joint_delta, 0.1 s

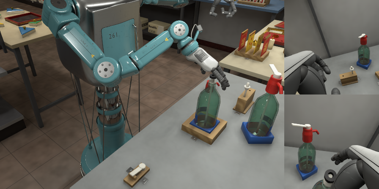R joints 59 3 -53 91 14 -88 87, 571 50 251, 18 45 -88, 93 -36 0, 96, tips 15 -12 123, 24 106 124, 7 106 125. L joints 8 75 26 124 81 -81 53, 420 372 375, 11 -40 -91, -97 -26 0, 24, tips 16 -20 106, 17 -74 107, 6 -44 75. Torso joints 361. Base. Camera 873 -697 690, -55 62 -56, 75 66 -1

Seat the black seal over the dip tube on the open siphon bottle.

Rt500501500i500499500m500500500 Lt501500500i500499500m500500500 B500500500
